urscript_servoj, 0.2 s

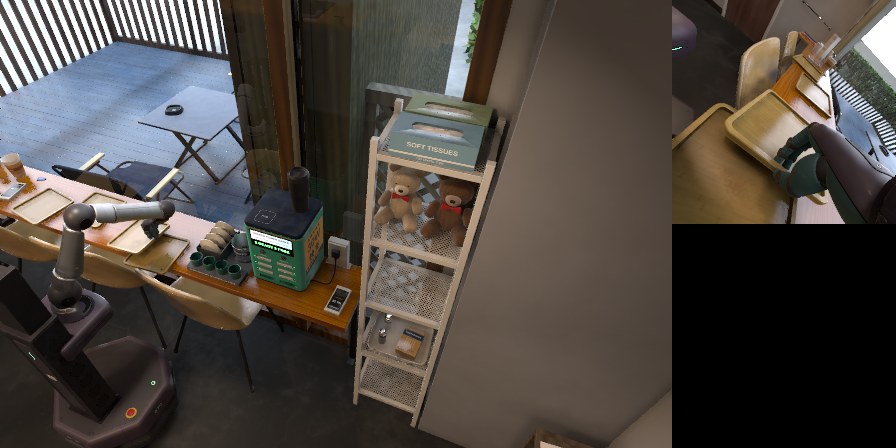R joints 32 29 12 91 32 78 -122, 485 -62 60, 1 4 -100, 2 100 4, 4, tips 15 36 124, 23 55 126, 6 55 125, -10 42 56, -22 42 51. Torso joints 470. Base. Camera -531 -1359 1474, 68 26 -68, 36 -93 0
servoj([0.5502, 0.5029, 0.2023, 1.5827, 0.5583, 1.3559, -2.1213])
rq_move(245)
set_thumb([0.015, 0.036, 0.124])
set_index([0.023, 0.055, 0.126])
set_middle([0.006, 0.055, 0.125])
set_ring([-0.010, 0.042, 0.056])
set_little([-0.022, 0.042, 0.051])
set_torso([0.470])
set_base([0.000, 0.000, 0.0000])

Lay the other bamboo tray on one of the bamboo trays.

servoj([0.6423, 0.4738, 0.1685, 1.5987, 0.5222, 1.4298, -2.2044])
rq_move(255)
set_thumb([0.018, 0.057, 0.116])
set_index([0.021, 0.041, 0.120])
set_middle([0.005, 0.046, 0.121])
set_ring([-0.011, 0.042, 0.057])
